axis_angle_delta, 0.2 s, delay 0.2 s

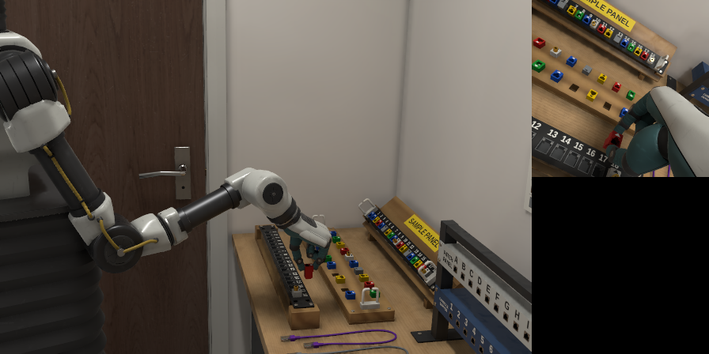R 559 -231 103, 6 16 -99, 94 -33 1, 6, tips 15 31 124, 16 60 126, 7 44 63, -10 41 57, -21 41 52. Base. Camera -139 -1315 677, 46 84 -28, 88 -48 1

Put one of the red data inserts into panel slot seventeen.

position: -3.3 0.4 -2.0; rotation: 0.34 0.88 0.33 0.4; gripper: 0.0; thumb: 0.1 1.2 -0.4; index: 0.2 -1.2 -0.4; middle: 0.0 0.0 -0.1; ring: 0.0 0.2 -0.1; little: 0.0 0.1 -0.1
